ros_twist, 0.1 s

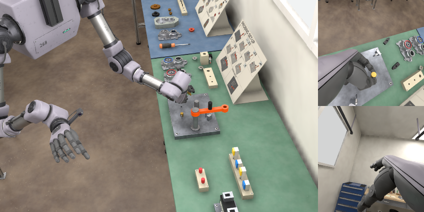R 569 -331 465, 88 -15 -44, 32 -50 80, 96, tips 15 -12 123, 26 105 124, 5 106 125, -16 106 122, -40 102 103. L 437 423 138, 11 81 -57, 62 40 68, 3, tips 15 -33 124, 21 -57 126, 5 -45 63, -12 -43 56, -28 -40 51. Base. Camera 1291 -745 1333, -50 56 -66, 78 62 -7

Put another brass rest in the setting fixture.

right_twist: {linear: {x: 0.000, y: 0.000, z: 0.000}, angular: {x: 0.00, y: 0.00, z: 0.00}}
right_gripper: {position: 0.096}
right_thumb: {thumb_x: 0.000, thumb_y: 0.000, thumb_z: 0.000}
right_index: {index_x: 0.000, index_y: 0.000, index_z: 0.000}
right_middle: {middle_x: 0.000, middle_y: 0.000, middle_z: 0.000}
right_ring: {ring_x: 0.000, ring_y: 0.000, ring_z: 0.000}
right_little: {little_x: 0.000, little_y: 0.000, little_z: 0.000}
left_twist: {linear: {x: -0.079, y: -0.016, z: -0.096}, angular: {x: -0.19, y: 0.83, z: -0.94}}
left_gripper: {position: 0.000}
left_thumb: {thumb_x: 0.000, thumb_y: 0.000, thumb_z: 0.000}
left_index: {index_x: 0.000, index_y: 0.000, index_z: 0.000}
left_middle: {middle_x: 0.000, middle_y: 0.000, middle_z: 0.000}
left_ring: {ring_x: 0.000, ring_y: 0.000, ring_z: 0.000}
left_little: {little_x: 0.000, little_y: 0.000, little_z: 0.000}
cmd_vel: {linear: {x: 0.000, y: 0.000}, angular: {z: 0.00}}
